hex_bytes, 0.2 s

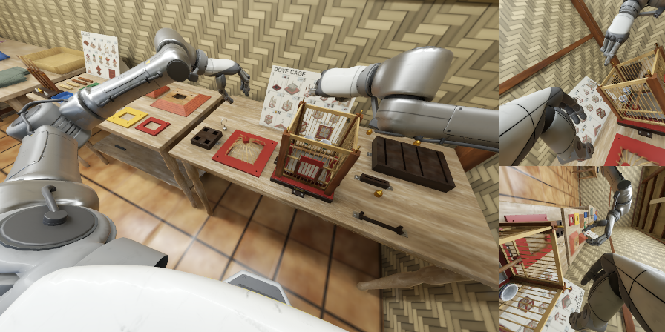R 237 255 494, 25 60 76, -94 -5 35, 36, tips 13 15 134, 16 87 136, 7 47 80, -11 44 72. L -41 292 572, 30 94 16, -84 34 -43, 44, tips 14 -20 134, 25 -80 136, 6 -81 135, -11 -82 131. Base. Camera 584, 0 77 64, 100 0 0

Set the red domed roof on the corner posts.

8008077FF800800800A838008008008008008008008008008008008007FC8057FF80080080091C800800800800800800800800800800800800A6170687D
